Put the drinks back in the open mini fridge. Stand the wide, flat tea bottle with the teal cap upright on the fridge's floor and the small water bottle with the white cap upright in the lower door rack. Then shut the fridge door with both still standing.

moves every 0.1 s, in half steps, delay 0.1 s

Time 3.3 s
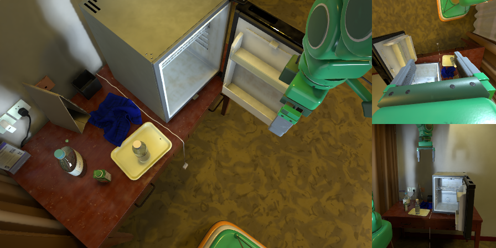C567 R549613306500600500442500419094e550540238

hold
R493502500501500502500
R484508500502500503500
R467520499504502507500
R446534499506504510500
R427546502510504513500
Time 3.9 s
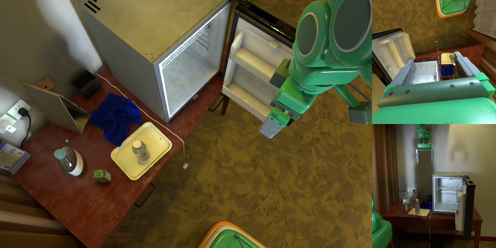C567 R543616306496600503441500419094e550540237

R411552504514504515500
R404558503515506517500
R402558503516506519500
R402558503516506519500
R402556503516504519500
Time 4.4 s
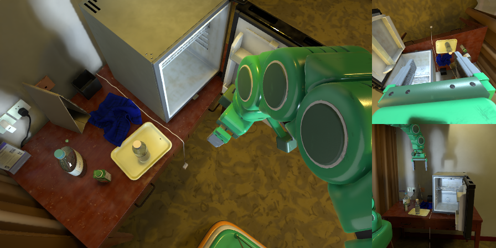C567 R516633306481597516437500423094e543546232

R403556502516504519500e473526493
R403556502516506519500
R403556504516506519500
R402556503516504519500
R403556502517504518500
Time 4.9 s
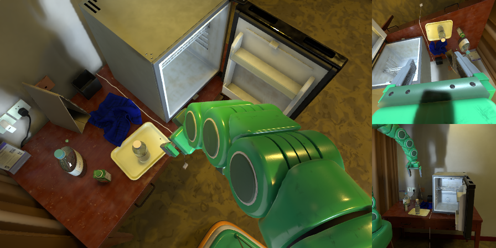C567 R489649306467589530433500426094e535554233

R403556502517506518468
R403556502517506518500
R402554503517504518500
R403556502516504516500
R403556502516506516500
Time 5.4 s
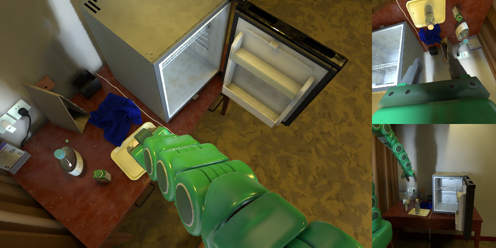C567 R465663307457579543430500429062e526562238

R403556502517506518500
R403556502519504517500
R403558502518504515500
R402556500517504518500e429572553
R403556502517506518500e428580555
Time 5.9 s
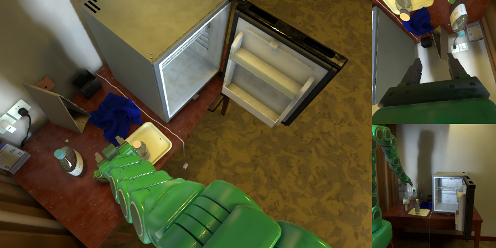C567 R439679307449565556426501432062e508576249

R403552502519506517500e421584547
R403554502518506515500e411590539
R403554502518504515500e408594529
R405556501519504517500
R407558500519504517500
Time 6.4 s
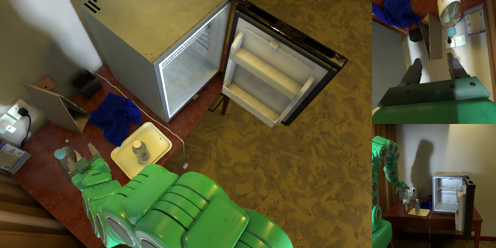C567 R410695307444546569423500437062e479604261

R414552500517504513500
R424544501516504511500
R442532500512504509500
R462522499509502507500
R480512502
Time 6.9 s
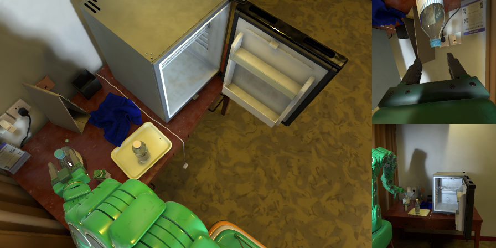C567 R393705307443533575420500440062e461621258

hold
hold
R500500500501500502482
R497502502504500502500
R492506507507500503500
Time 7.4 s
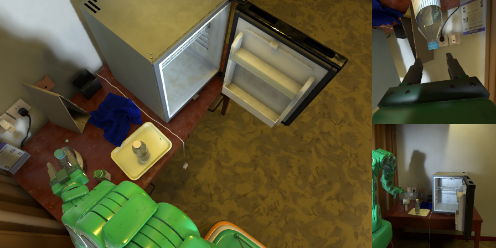C567 R392707307442530576420500440051e459624258

R488510514509500507500
R483516522513500511500
R481524527519500512500
R479530527520500514500
R479524524517500513500
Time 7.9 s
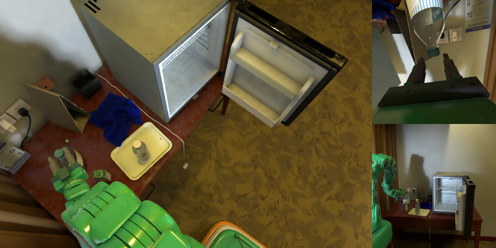C567 R387711312440516579420500440044e453635259

R482520520511500507500
R487508517506500506500
R491508512
hold
hold
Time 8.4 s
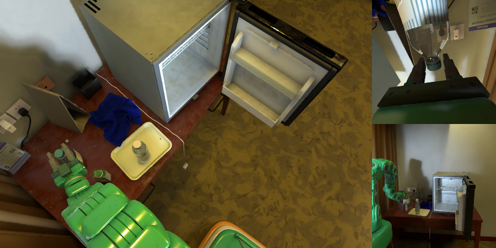C567 R383715317440507580420499440044e448646261

R500500500502500499460
R500500500502500499460
R500500500500500500463
hold
hold
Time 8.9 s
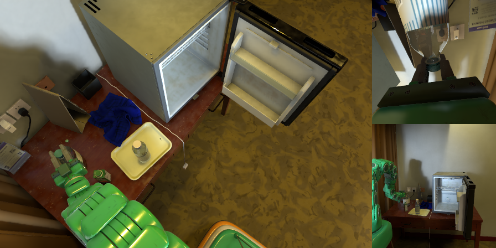C567 R383715317440507580420500440030e447647261

hold
R503488501
R507474503
R517454509500496500500
R531438517500494500500
